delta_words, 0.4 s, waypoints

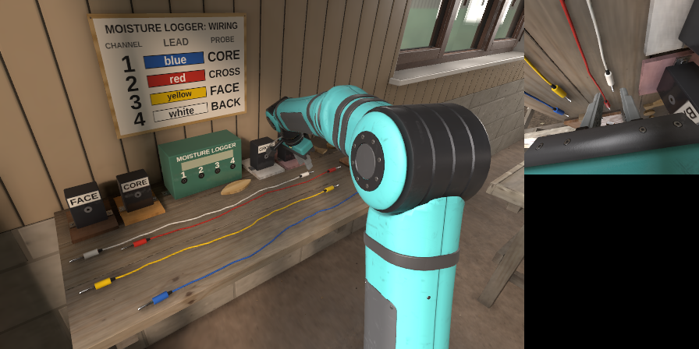R 157 484 894, 40 87 29, -59 0 81, 31. Camera 540, 1 51 86, 100 -2 0

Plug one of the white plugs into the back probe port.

R left 1 down 41 away 1 cw 2
